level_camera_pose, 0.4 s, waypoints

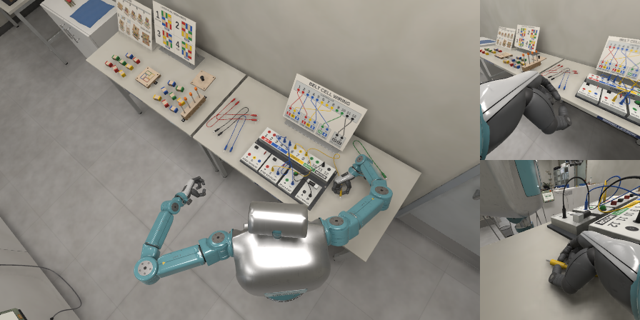R 362 1570 435, -8 67 -73, -99 -1 11, 3, tips 19 33 106, 19 56 108, 6 46 71. L -350 1324 429, 69 71 13, 19 0 -98, 9, tips 18 -30 106, 18 -64 107, 6 -44 74. Base. Camera 2387, -12 91 39, 99 13 0
R591892359492567427401499511003t500500500i500500500m500500500 L412831357569571513519500402009t500500500i500500500m500500500 B500500500

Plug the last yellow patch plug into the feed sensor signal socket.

R591888358492567426400500510000t499507496i501490494m500500495 Lm500501500
